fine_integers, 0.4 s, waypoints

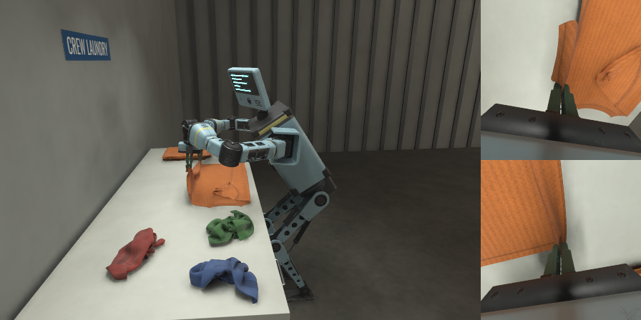R 543 -277 848, 10 1 -100, 100 2 10, 4. L 556 237 968, 9 1 -100, -100 0 -9, 4. Base. Camera 361 1853 1489, -4 -95 -29, -100 5 -2
54292,-27683,84766,21573,21941,1115,439,55604,23658,96849,-21755,21656,-949,429,0,0,0

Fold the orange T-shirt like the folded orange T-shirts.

53899,-27724,85049,21525,21880,1259,0,55198,23664,97097,-21729,21626,-1002,563,-7904,1,0
